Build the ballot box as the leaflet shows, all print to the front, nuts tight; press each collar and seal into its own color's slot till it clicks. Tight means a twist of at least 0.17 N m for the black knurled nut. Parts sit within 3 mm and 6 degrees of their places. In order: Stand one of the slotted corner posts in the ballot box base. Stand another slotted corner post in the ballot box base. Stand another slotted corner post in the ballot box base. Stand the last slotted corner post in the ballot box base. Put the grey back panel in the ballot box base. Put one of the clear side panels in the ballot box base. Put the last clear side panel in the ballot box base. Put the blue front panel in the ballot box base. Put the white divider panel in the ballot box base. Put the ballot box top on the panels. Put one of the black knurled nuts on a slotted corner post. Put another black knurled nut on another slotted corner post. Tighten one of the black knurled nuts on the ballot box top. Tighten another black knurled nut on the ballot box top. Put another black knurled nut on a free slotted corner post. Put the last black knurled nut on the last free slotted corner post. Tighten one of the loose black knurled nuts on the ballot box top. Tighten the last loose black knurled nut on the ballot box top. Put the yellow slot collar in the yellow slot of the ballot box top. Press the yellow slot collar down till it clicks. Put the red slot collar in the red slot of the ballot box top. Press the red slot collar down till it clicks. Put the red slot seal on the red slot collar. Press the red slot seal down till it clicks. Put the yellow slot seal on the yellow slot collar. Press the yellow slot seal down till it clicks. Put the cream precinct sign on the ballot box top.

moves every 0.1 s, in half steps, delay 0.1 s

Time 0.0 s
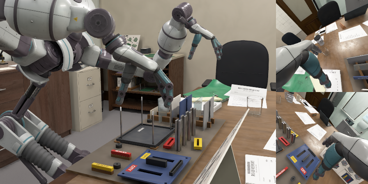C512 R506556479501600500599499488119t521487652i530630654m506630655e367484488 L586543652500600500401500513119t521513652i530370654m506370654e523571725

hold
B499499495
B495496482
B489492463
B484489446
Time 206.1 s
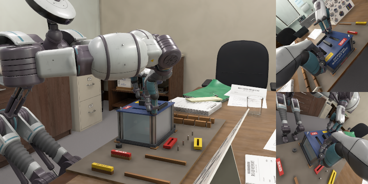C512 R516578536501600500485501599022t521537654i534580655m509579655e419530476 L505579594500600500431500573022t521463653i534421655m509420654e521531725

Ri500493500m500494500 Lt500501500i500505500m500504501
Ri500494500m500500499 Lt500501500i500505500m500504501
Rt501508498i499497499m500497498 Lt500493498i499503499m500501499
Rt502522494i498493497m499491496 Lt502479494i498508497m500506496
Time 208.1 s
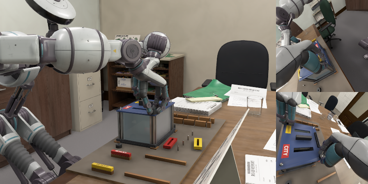C512 R516578537500600500592500539010t511542652i534568653m509576655e393516468 L506579594500600499554501584007t533455652i535423655m507432652e520539726

Rt520534487m499481491
R502498495500504500500 Lt483472487m501504497
Rt522534486
Lt481472487i495521492
Rt523535486m498480490
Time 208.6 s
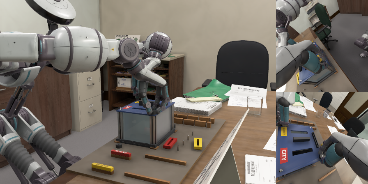C512 R516578537501600501593499536010t511542652i534568653m510576655e393516468 L506579594500600499555501583007t533455652i536424655m507432652e520540725

Rt516523493i498493497m498486494 Lt490481493i497514495m501503498
Rt504505499i499498499m499496499 Lt497496499i500504499m500501500
Rt499500500i500501500m500501500 Lt500501500i501500500m500499500
Rt500499500
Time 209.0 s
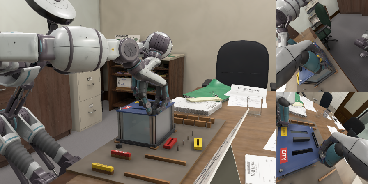C512 R516578537501600501593499536011t511541652i534569653m509577655e393516468 L506579594500600499555501583008t534456652i536423655m507432652e521539725

R502500495i500501500 Lt498500500i500499500m500498500
Rt502499500i500501500m500501500 L496500500t498500500m500497501
Rt502497500i500504500m500503500 Lt498503500i499496500m500494501
Rt506493500i500511500m500507499 Lt493508500i499494500m501487502
Rt509491501i499515501m499507500 Lt489511500i498495499m501483502
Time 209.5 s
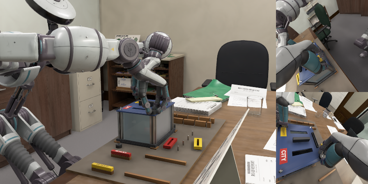C512 R516578537501600501594499535018t511538652i534572653m510580655e393516468 L506579594500600499556501583014t533459653i536420655m507429652e521539725

Rt508495501i499514501m499504500 Lt490508500m503485502
Rt505499501i499505501m499500500 Lt494503500m502496501
Ri500499501 Li499500500m501501501
Ri500497500 Lm500503500
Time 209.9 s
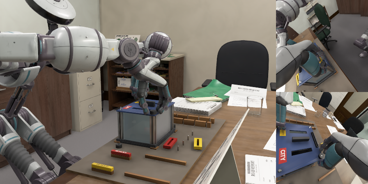C512 R516578537501600500594499535033t520532653i533586655m509584655e393516468 L505579594500600500556500583032t522468653i534416654m509414654e521539725

R500500500 Lm500502500
hold
hold
R500488500t501498500i500502500m500501500 L500486500t499502501i500498500m500498500e501488497
R498474501500502500500 L500472500e501482502
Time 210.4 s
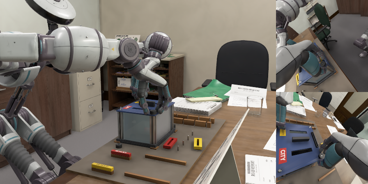C512 R516577537500600500594499535031t521532653i533584654m509584654e393515468 L505578594500600500556500583031t522468653i533416655m509416654e521539725

R493458499500510500500 L500462500500490500500
R482456500500520500500 L500462500500478500500
R462466501500530500500 L500460500500468500500
R443484501500536500500e455480495 L498456501500462500500
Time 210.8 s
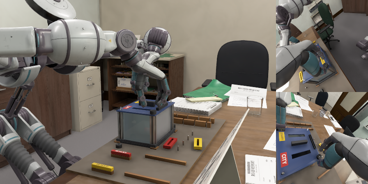C512 R512570537501600501597499523034t521530653i533585655m509585655e389512468 L505571594500600500545500589035t521470654i533415655m509415654e520534727

R433502500498538501500 L498456501500460500500
R433512500498538501500 L502456499499460498500
R433522500500536500500 L513464500500460500500
R436526501500536500500 L526472498500460500500e492474515
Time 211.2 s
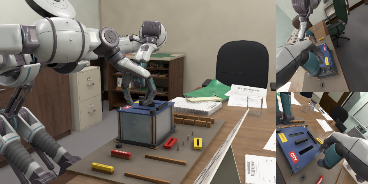C512 R500571537501600500600499499034t521530653i533585655m509585655e382511467 L505563594500600500522500598035t521470654i533415655m509415654e518530729

R437530500501538502500e474504497 L535488498500460500500e494478514
R441536502499536503500 L539502498499462498500e494488510
R445556501499524503500 L541514498499462498500e495494509
R452578501499512503500 L541520498499460498500
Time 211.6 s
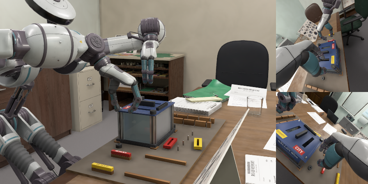C512 R487579537501600501596499473034t521530653i533585655m509585655e374514465 L514562594500600500491500600035t521470654i533415655m509415654e517526732

R469596500e497540495 L540520496499460498500
R488600499e508538494 L538522497499460498500
R498590501e516532497 L539524498500462500500
R501574502 L538528499500462500500
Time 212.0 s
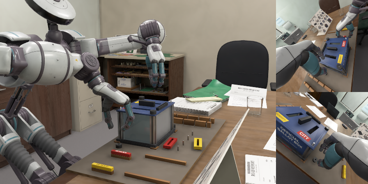C512 R483598536500600501596500471034t521530653i533585655m509585655e375522464 L522566593499600500463500593035t521470654i533415655m509415654e517525732

R500548500499500498500 L538526499499460498500
R499532498 L535528498501460497500
R497516499 L532528498501460497500
R500506500 L532528498501462497500
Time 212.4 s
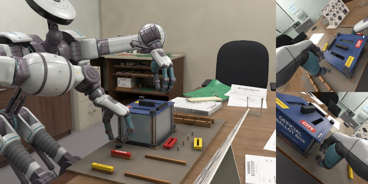C512 R483606536501600500596500471034t521530653i533585655m509585655e376526464 L529571593499600500439500579035t521470654i533415655m509415654e518526729

L532530498500462500500e510504479
L533536499500462500500e510504479
L537556498502472499500e511518481
L540578496501486497500e508532485
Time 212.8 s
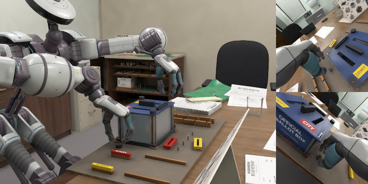C512 R483606537501600500596499471034t521530653i533585655m509585655e376526464 L536579593499600500421499562035t521470654i533415655m509415654e520528725

L530598498502494499500e505542493
L513604500e503544496
L501598502e501544502
L498580501e500536500
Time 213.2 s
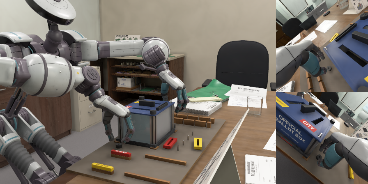C512 R483606537501600501596500471034t521530653i533585655m509585655e376526464 L540599592499600501420499559035t521470654i533415655m509415654e521537724

L500554500
L500536500
L500514500
L498506501
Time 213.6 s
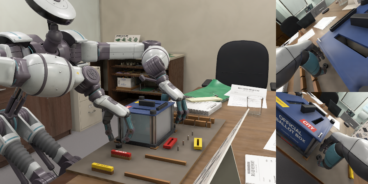C512 R483606536501600501596500471034t521530653i533585655m509585655e376526464 L540607592499600501420499560035t521470654i533415655m509415654e521541724

hold
hold
hold
R500506500 L500504500
R502512499 L500510500497500499500
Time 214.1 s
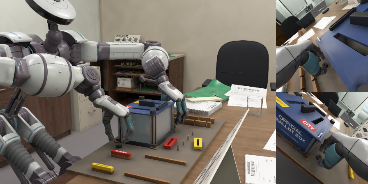C512 R483606536501600501596499471034t521530653i533585655m509585655e376526464 L540607592499600500420499560035t521470654i533415655m509415654e521541724

R502518499 L500518500
R500522500 L500524500500500500500
R498522501 L500522500
R500516500 L500518500
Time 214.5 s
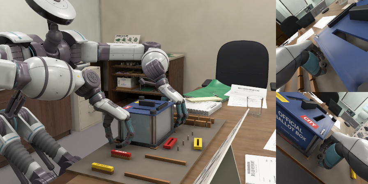C512 R483610536501600501596500471034t521530653i533585655m509585655e377528464 L540611592499600500420500560035t521470654i533415655m509415654e521543724

R500508500
L500504500
hold
R500500500
hold
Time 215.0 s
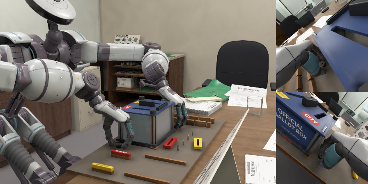C512 R483611536501600501596500471034t521530653i533585655m509585655e377529464 L540613592500600500420500560035t521470654i533415655m509415654e521544724

hold
Rt500504500i500497500m500496500 Lt500495500i500503500m500504500
Rt500505500i500495500m500495500 Lt500493500i500505500m500505500
Rt500505500m500495500 Lm500505500
Rt500504500i500495500m500495500 Lt500494500i500505500m500505500
Rt500504500i500495500m500495500 Lt500494500i500505500m500505500
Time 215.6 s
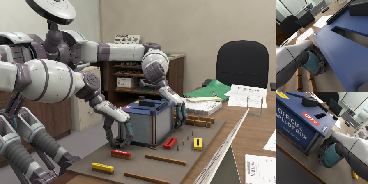C512 R483611536501600501596500471024t522536653i533580655m509579655e377529464 L540613592500600500420500560022t521463654i533420655m509420655e521544724

Rt500504500i500495500m500495500 Lt500494500i500505500m500505500
Rt500504500i500495500m500495500 Lt500499499i500505500m500501500
Rt500501500i500499500m500499500 Lt500496498i500501499m500501499
Rt500504499i500499499m500498499 Lt500493498i500502499m500502499
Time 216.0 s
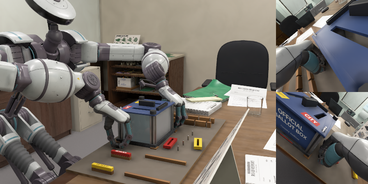C512 R483611536501600501596499471018t522537654i534576655m509575655e377529464 L540613592500600500420500560018t521461654i534423655m509423655e521544724

Rt500505498i500499499 Lt501493498i500500499
Rt500507498i500497499m500496498 Lt501495499
Rt500506499 Li499502499
hold
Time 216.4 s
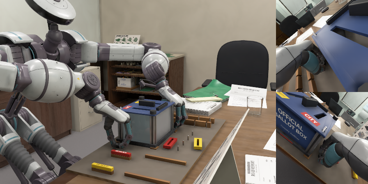C512 R483611536501600501596500471017t522538653i534576654m509575655e377529464 L540613592500600500420500560017t522459653i534422654m509422655e521544724

Rm500497499
hold
R500498500 L500498500
R500484500e498488501 L500486500500498500500t499496499
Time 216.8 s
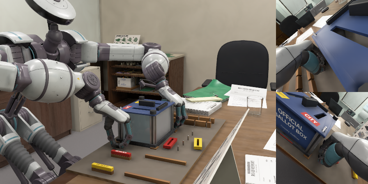C512 R483611536501600501596500471017t522538654i534576654m509575655e377529464 L540613592500600500420500560017t522460653i533422654m509423655e521544724

R500466500e496476502 L500470500500492500500
R500434500e487466502 L500452500500482500500m500503499e506474486
R500408500e481460503 L500442500500470500500t500496499e510470475
R502386499e480452505 L500430500500462500500t500495499e511466472
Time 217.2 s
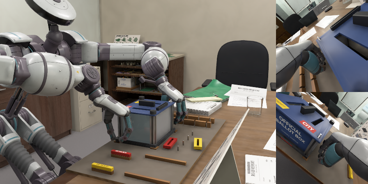C512 R483599536501600501596499472017t522538654i534576654m509575655e374523464 L540604592500600499413500550017t521460653i533422654m509423655e522540722

R501386502e483452506 L497432499500458500500e513470463
R504396509500494500500e490454507 L499430498502458499500e515466459
R503414514501488502500e494462505 L498430496502458499500e517464454
R503446514501476502500 L498430492502458499500e516462441
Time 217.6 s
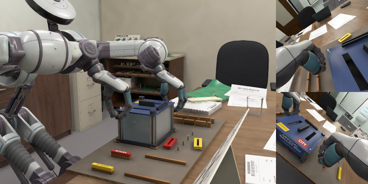C512 R483578538501600501597499475017t522538654i534576654m509575655e372514465 L540590592500600499403500523017t521460653i533422654m509423655e524534715

R503470510500466500500 L496432482503458501500
R501488506500460500500 L492436470503458501500
R501492506501460502500 L490440462503458501500e517462412
R501492506503458501500 L489444454504458498500e511436401
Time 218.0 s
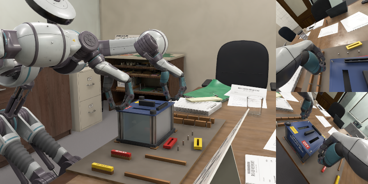C512 R483574540500600500600500500017t522538654i534576654m509575655e368514465 L538577587499600499400499494017t521460653i533422654m509423655e528527701

R502492508502458499500 L488454453504460498500e504416404
R502492508502460499500e490506498 L488476457502464499500e497422417
R502492508502460499500e497506499 L490502467502470499500e493444432
R503490510502458499500e500502500 L497516481502480499500e494464456
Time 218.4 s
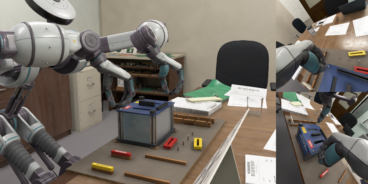C512 R483572542500600500596500529017t522538654i534576654m509575655e366515465 L536572579500600500405500469017t521460653i533422654m509423655e528513684

R503492510500458500500 L501518493501488502500e497478479
R501492511501460502500 L500510500
R502492513503460501500 L501504502500498500500
R502494513503460501500
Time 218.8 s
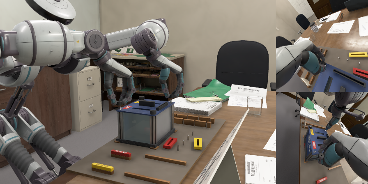C512 R484570544500600500583500555017t522538654i534576654m509575655e368515465 L536574579499600500407499463017t521460653i533422654m509423655e527510682

R503494510500460500500 L500500500
R503494510500460500500t501506499
R501494511500458500500
R502494513501458502500e535500503
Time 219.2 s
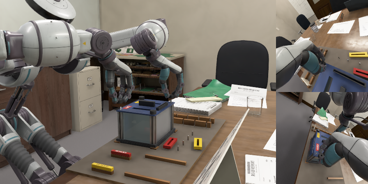C512 R484569546501600500564500577017t522538654i534576654m509575655e373517465 L536574578500600500407500463017t521460653i533422654m509423655e527510681

R502496513501460502500e538500504
R504496512501460502500e538500504
R504496512500460500500
R502500513500460500500
